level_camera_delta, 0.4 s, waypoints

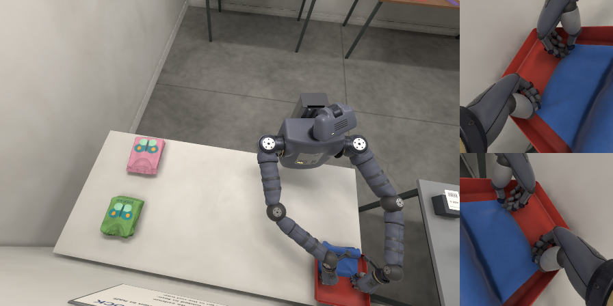R 516 1279 -107, 2 99 13, 36 11 -93, 0, tips 16 45 121, 21 56 124, 4 57 124, -13 56 122, -28 58 109. L 661 1280 -132, 3 99 14, 66 -13 74, 0, tips 16 -45 121, 21 -56 123, 4 -58 124, -12 -56 122, -28 -58 109. Base. Camera 1298, 0 91 42, 100 -1 0

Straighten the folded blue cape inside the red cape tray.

R501491500499500500501t500503499i500496499m500498500r500499500l500499500 L500491501498500501500t500498499i500502499m500501500r500500500l500501500 B500500500
